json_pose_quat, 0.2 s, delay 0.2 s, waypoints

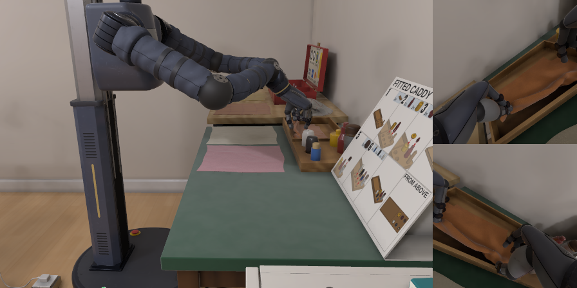R 609 -4 815, 1 12 -99, 100 -6 0, 20, tips 15 23 124, 15 71 125, 6 43 74, -10 40 66, -22 39 60. L 618 176 801, -1 -12 -99, -100 7 0, 0, tips 14 -45 125, 24 -46 124, 6 -57 127, -11 -43 56, -22 -42 51. Base. Camera 453 -1313 1150, -10 95 -29, 100 9 -3
{"right": {"position": [0.609, -0.004, 0.815], "rotation": [0.041, -0.727, -0.684, -0.044], "gripper": 0.020, "thumb": [0.015, 0.023, 0.124], "index": [0.015, 0.071, 0.125], "middle": [0.006, 0.043, 0.074], "ring": [-0.010, 0.040, 0.066], "little": [-0.022, 0.039, 0.060]}, "left": {"position": [0.618, 0.176, 0.801], "rotation": [0.045, 0.682, -0.728, 0.041], "gripper": 0.000, "thumb": [0.014, -0.045, 0.125], "index": [0.024, -0.046, 0.124], "middle": [0.006, -0.057, 0.127], "ring": [-0.011, -0.043, 0.056], "little": [-0.022, -0.042, 0.051]}, "base": [0.000, 0.000, 0.000]}

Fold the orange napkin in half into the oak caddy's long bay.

{"right": {"position": [0.611, -0.005, 0.816], "rotation": [0.041, -0.723, -0.688, -0.043], "thumb": [0.015, 0.023, 0.125], "index": [0.015, 0.070, 0.125], "middle": [0.006, 0.043, 0.073], "ring": [-0.010, 0.041, 0.066], "little": [-0.021, 0.039, 0.060]}, "left": {"position": [0.618, 0.177, 0.801], "rotation": [0.045, 0.686, -0.725, 0.041], "thumb": [0.018, -0.069, 0.115], "index": [0.020, -0.037, 0.121], "middle": [0.005, -0.041, 0.119], "little": [-0.021, -0.042, 0.051]}, "base": [0.000, 0.000, -0.001]}
